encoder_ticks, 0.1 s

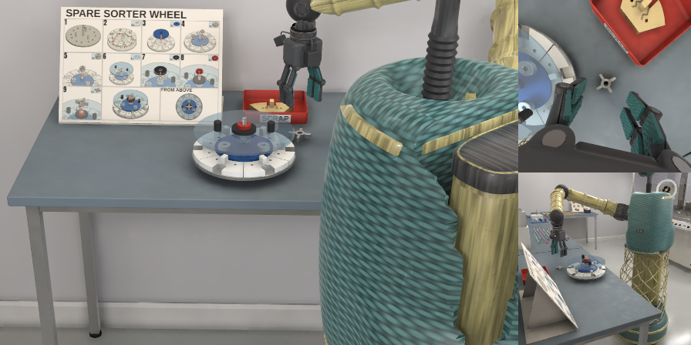R joints 122 52 50 100 -73 -74 -134, 757 -349 122, 0 0 -100, -12 -99 0, 68. Torso joints 618. Base. Camera -723 932 958, 69 -54 -47, -61 -79 2
3437,2634,2615,3185,1220,1210,523,68,618,0,0,2048

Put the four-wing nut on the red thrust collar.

3399,2633,2605,3185,1194,1244,495,68,617,0,0,2048
